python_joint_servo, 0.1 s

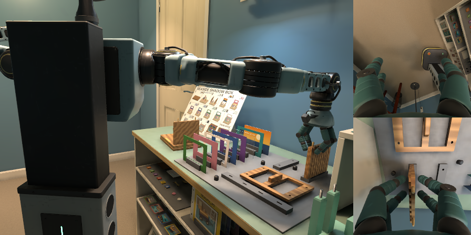R joints 99 122 -99 71 86 -87 -86, 125 -736 945, 0 0 -100, 81 59 0, 23, tips 19 -20 131, 19 19 131, -19 19 131, -19 -20 131. L joints -2 103 21 106 108 -103 111, 385 420 1133, 0 0 -100, 0 -100 0, 112, tips 19 66 131, 19 -66 131, -19 -66 131, -19 66 131. Torso joints 716. Base. Camera -639 -319 1203, 97 7 -21, 7 -100 2
right.servo_j([1.725, 2.124, -1.723, 1.238, 1.500, -1.522, -1.509])
right.gripper.move(0.023)
right.move_thumb(0.019, -0.020, 0.131)
right.move_index(0.019, 0.019, 0.131)
right.move_middle(-0.019, 0.019, 0.131)
right.move_ring(-0.019, -0.020, 0.131)
left.servo_j([-0.043, 1.800, 0.361, 1.851, 1.888, -1.802, 1.935])
left.gripper.move(0.112)
left.move_thumb(0.019, 0.066, 0.131)
left.move_index(0.019, -0.066, 0.131)
left.move_middle(-0.019, -0.066, 0.131)
left.move_ring(-0.019, 0.066, 0.131)
torso.move(0.716)
base.move(0.000, 0.000, 0.000)

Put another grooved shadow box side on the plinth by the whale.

right.servo_j([1.725, 2.125, -1.723, 1.239, 1.500, -1.522, -1.510])
right.gripper.move(0.017)
right.move_thumb(0.019, -0.015, 0.131)
right.move_index(0.019, 0.015, 0.131)
right.move_middle(-0.019, 0.014, 0.131)
right.move_ring(-0.019, -0.015, 0.131)
